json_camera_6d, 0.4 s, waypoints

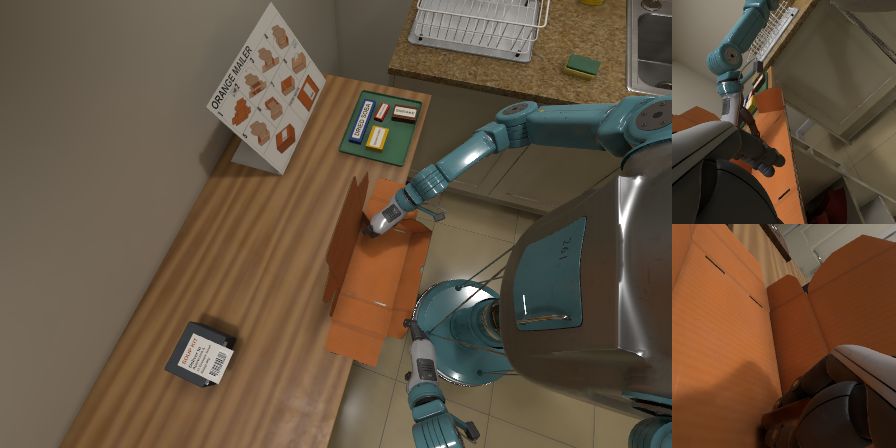R 110 21 898, -22 29 93, -79 51 -34, 0, tips 13 42 124, 20 54 125, 4 54 126. L 171 293 717, -11 20 97, -10 97 -22, 96, tips 15 10 124, 21 -103 125, 4 -104 126. Base. Camera 1762, -7 -38 -92
{"right": {"position": [0.110, 0.021, 0.898], "rotation": [0.569, 0.814, -0.113, -0.791, 0.505, -0.344], "gripper": 0.000, "thumb": [0.013, 0.042, 0.124], "index": [0.020, 0.054, 0.125], "middle": [0.004, 0.054, 0.126]}, "left": {"position": [0.171, 0.293, 0.717], "rotation": [0.988, 0.124, 0.088, -0.103, 0.971, -0.215], "gripper": 0.096, "thumb": [0.015, 0.010, 0.124], "index": [0.021, -0.103, 0.125], "middle": [0.004, -0.104, 0.126]}, "base": [0.000, 0.000, 0.000]}

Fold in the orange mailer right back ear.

{"right": {"position": [0.110, 0.025, 0.907], "rotation": [0.574, 0.809, -0.126, -0.793, 0.510, -0.332], "gripper": 0.000, "thumb": [0.022, 0.076, 0.105], "index": [0.019, 0.029, 0.111], "middle": [0.005, 0.038, 0.117]}, "left": {"position": [0.196, 0.348, 0.732], "rotation": [0.994, 0.012, 0.107, 0.008, 0.983, -0.184], "gripper": 0.095, "thumb": [0.015, 0.010, 0.124], "index": [0.021, -0.103, 0.125], "middle": [0.004, -0.104, 0.126]}, "base": [0.000, 0.000, 0.000]}
